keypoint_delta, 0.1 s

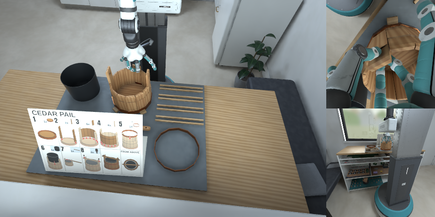R -126 724 736, 2 100 2, -31 2 -95, 8, tips 0 -12 146, 89 -29 145, 8 10 146, -7 10 146, -98 -32 141. Base. Camera 1704, 1 83 56, 100 -2 0

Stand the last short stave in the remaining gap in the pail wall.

R501503500496500492502499508t500519488i500500500m497487493r502486493l498499499 B500500500
